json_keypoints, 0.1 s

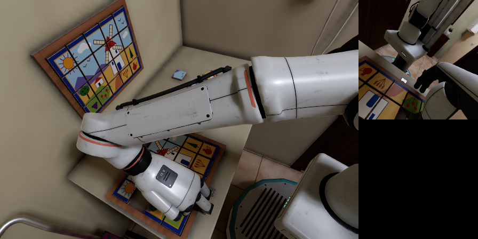R 415 323 893, -4 -2 -100, -96 -28 4, 67, tips 22 21 177, 34 110 178, 9 110 178, -13 59 84, -32 57 76. Base. Camera 291 413 1437, 46 -39 -79, -72 -69 -8
{"arm": {"points": [419.3, 325.1, 1012.5, 456.9, 335.1, 890.9, 373.0, 311.1, 894.3], "thumb": [21.5, 21.3, 176.8], "index": [34.0, 110.0, 178.2], "middle": [9.2, 109.7, 178.1], "ring": [-13.5, 58.8, 84.4], "little": [-31.7, 57.2, 76.1]}, "base": [0.0, 0.0, 0.000]}

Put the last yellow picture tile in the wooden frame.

{"arm": {"points": [427.9, 303.2, 1020.8, 469.3, 316.4, 900.7, 386.8, 288.5, 900.8], "thumb": [21.4, 21.6, 176.8], "index": [33.9, 110.5, 178.2], "middle": [9.2, 110.1, 178.0], "ring": [-13.8, 57.1, 90.8], "little": [-30.6, 56.5, 79.4]}, "base": [-0.2, -0.3, 0.000]}
